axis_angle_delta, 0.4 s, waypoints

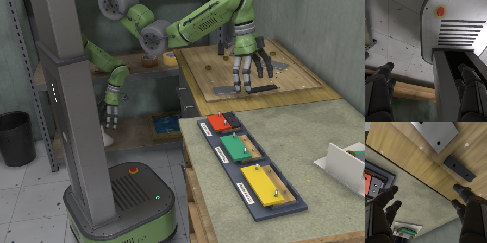R 307 -567 956, 7 -25 -97, 95 30 -1, 112, tips 19 -65 147, 18 64 147, -18 64 147, -18 -64 147. L 59 189 552, -42 0 -91, 0 -100 0, 126, tips 18 74 147, 18 -74 147, -18 -74 147, -18 74 147. Base. Camera -452 -1395 1465, 44 74 -50, 84 -53 -5

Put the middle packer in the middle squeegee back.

right position: 7.0 3.6 -1.6; rotation: 0.00 -0.02 -1.00 30.1; gripper: 11.2; thumb: 0.0 0.0 0.0; index: 0.0 0.0 0.0; middle: 0.0 0.0 0.0; ring: 0.0 0.1 0.0
left position: 0.0 0.0 0.0
base: 0.0 0.0 0.0
